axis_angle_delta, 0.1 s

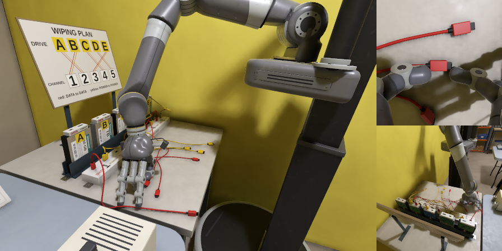R 346 408 8, -25 6 -97, -37 92 15, 23, tips 0 -23 157, 30 101 174, 0 24 160, -30 100 175. Base. Camera -54 755 454, 52 -76 -39, -80 -59 8

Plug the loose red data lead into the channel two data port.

position: 0.1 0.0 -0.2; rotation: -0.42 -0.06 -0.90 0.6; gripper: 0.9; thumb: 0.0 0.2 0.0; index: 0.0 0.0 0.0; middle: 0.0 -0.6 -0.3; ring: 0.0 -0.1 0.1
base: 0.0 0.0 0.0
